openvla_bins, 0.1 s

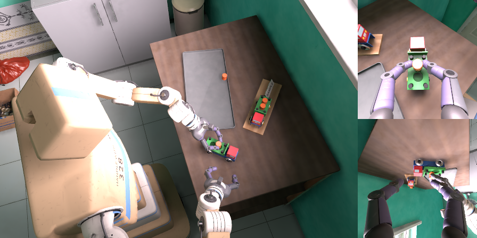R 168 203 1130, 34 -28 90, -91 -35 23, 60, tips 0 -39 147, 0 38 147. L 161 102 1249, 68 56 47, -43 82 -37, 17, tips 0 17 145, 0 -16 146. Base. Camera 1257, -6 -43 -90

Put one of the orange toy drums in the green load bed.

128 128 128 128 128 128 122 128 128 128 128 128 128 128 128 129 128 128 128 4 128 128 128 128 128 128 128 128 128
